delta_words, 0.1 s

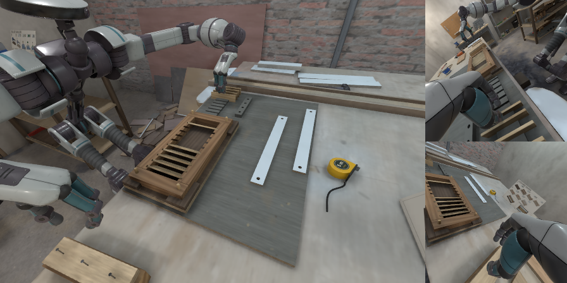R -302 342 197, 0 100 0, 100 0 8, 53, tips 21 21 153, 30 94 155, 6 95 155. L 16 446 934, 0 100 0, 43 0 90, 12, tips 22 -41 153, 30 -74 155, 6 -74 154. Base. Camera 525, -5 65 76, 100 8 0

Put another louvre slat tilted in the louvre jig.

R right 0 open 1t500500500i500500500 L down 17 away 1 tipaway 0 close 1t500500500 B500500500
